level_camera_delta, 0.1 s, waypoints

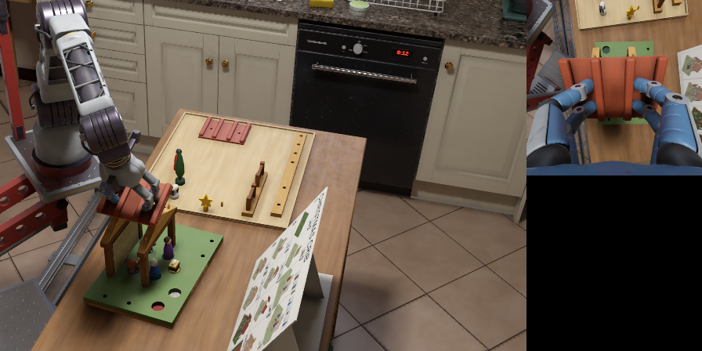R -235 1017 1327, 13 92 38, 95 -1 -31, 54, tips 18 -36 146, 18 35 146, -18 35 146, -18 -35 146. Base. Camera 1253, 3 58 81, 100 -5 0

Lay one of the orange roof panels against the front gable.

R486527454502501500485t500516497i500475494m500476494r500524494 B500500500
